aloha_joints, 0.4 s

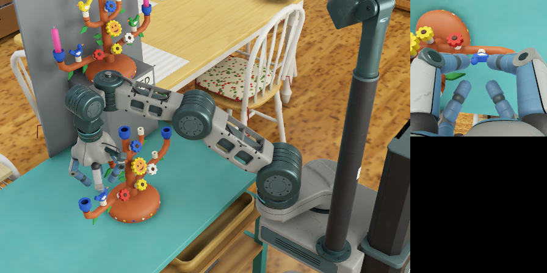R joints -69 41 47 39 -57 95 36, 514 413 1029, 5 -6 -100, 66 75 -1, 42, tips 0 -30 158, 30 0 157, 0 30 157, -30 0 157. Torso joints 574. Base. Camera -417 1143 2072, 49 -62 -62, -79 -61 -1
[-1.206, 0.720, 0.819, 0.689, -0.992, 1.660, 0.625, 0.26, 0.000, -0.030, 0.158, 0.030, 0.000, 0.157, 0.000, 0.030, 0.157, -0.030, 0.000, 0.157, 0.574, 0.000, 0.000, 0.000]

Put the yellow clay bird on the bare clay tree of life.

[-0.914, 0.366, 0.462, 0.958, -0.506, 1.721, 0.198, 0.26, 0.000, -0.030, 0.158, 0.030, 0.000, 0.158, 0.000, 0.031, 0.157, -0.031, 0.000, 0.157, 0.574, 0.000, 0.000, 0.000]
